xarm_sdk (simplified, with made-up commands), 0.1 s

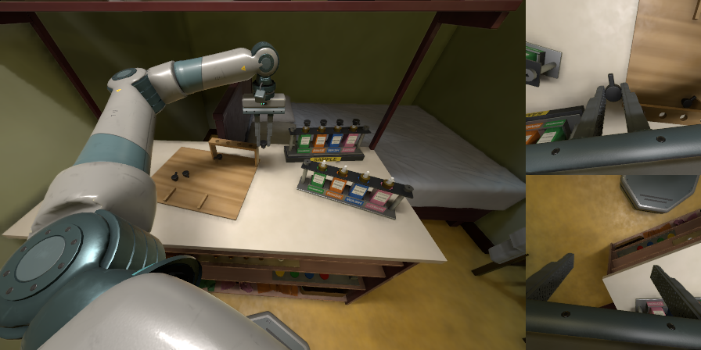R 439 -283 258, 0 0 -100, 0 100 0, 128. L 576 350 191, 0 1 -100, -58 81 1, 26. Base. Head 34 44. Camera 123 46 554, 59 40 -70, 56 -83 0
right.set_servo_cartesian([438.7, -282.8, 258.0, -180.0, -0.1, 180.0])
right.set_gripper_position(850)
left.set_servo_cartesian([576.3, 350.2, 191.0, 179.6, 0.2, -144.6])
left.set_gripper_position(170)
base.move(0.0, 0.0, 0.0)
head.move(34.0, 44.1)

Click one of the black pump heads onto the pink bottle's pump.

right.set_servo_cartesian([438.6, -282.8, 258.0, -180.0, -0.1, 180.0])
left.set_servo_cartesian([599.4, 262.6, 191.0, 180.1, 0.1, -149.6])
left.set_gripper_position(0)
